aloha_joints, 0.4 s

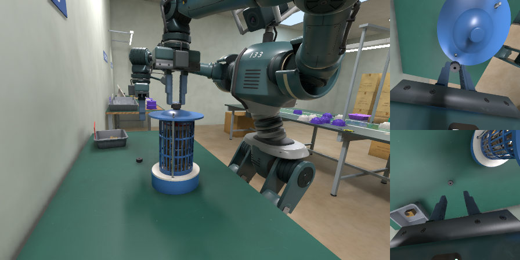R joints 99 27 -97 90 -82 87 -114, 488 -97 197, 0 0 -100, 6 100 0, 41. L joints 114 40 -99 106 109 -91 157, 425 150 280, 0 1 -100, -100 -3 0, 23. Torso joints 404. Base. Camera 552 623 320, -35 -91 -24, -94 35 4
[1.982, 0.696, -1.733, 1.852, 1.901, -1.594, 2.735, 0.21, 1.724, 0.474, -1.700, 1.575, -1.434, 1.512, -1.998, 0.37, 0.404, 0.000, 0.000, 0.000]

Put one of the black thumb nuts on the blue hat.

[1.968, 0.694, -1.739, 1.853, 1.886, -1.578, 2.737, 0.00, 1.572, 0.501, -1.786, 1.527, -1.563, 1.358, -2.110, 0.37, 0.404, 0.000, 0.000, 0.000]
